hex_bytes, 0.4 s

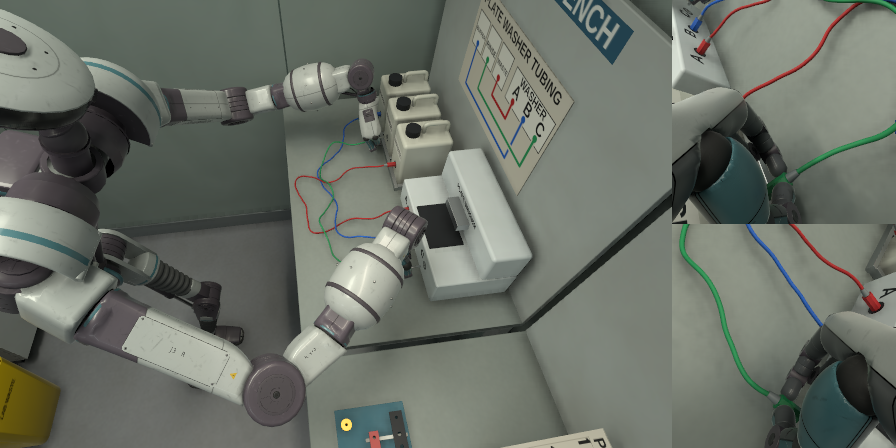R 193 997 518, 32 88 -37, -7 41 91, 1, tips 27 43 134, 27 71 135, 9 57 78. L 125 996 1039, 24 93 28, -16 -25 95, 1, tips 26 -42 134, 27 -71 135, 9 -57 78. Base. Camera 1894, -1 83 56, 100 1 0

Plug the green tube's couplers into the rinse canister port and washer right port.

7C081D8367C984F71FFFF8008008008008008008008008007E680E82B82385E89AFFE800800800800800800800800800800800800
